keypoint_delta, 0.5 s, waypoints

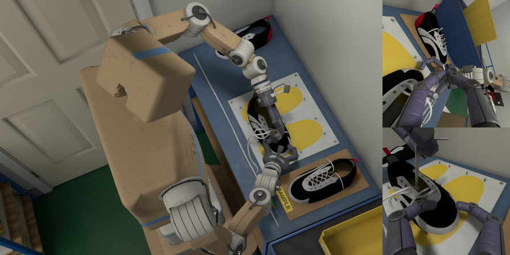R 141 1615 660, 33 46 83, 90 12 -42, 34, tips 0 -25 130, 0 25 131. L 129 1511 664, 35 44 -83, -24 -81 -54, 0, tips 0 5 147, 0 -6 148. Base. Camera 1660, -11 90 41, 99 12 0

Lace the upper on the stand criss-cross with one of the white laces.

R500501500500500500500500500t500500500i500500500 L520469460501467489509465486t500487494i500519491 B500500500
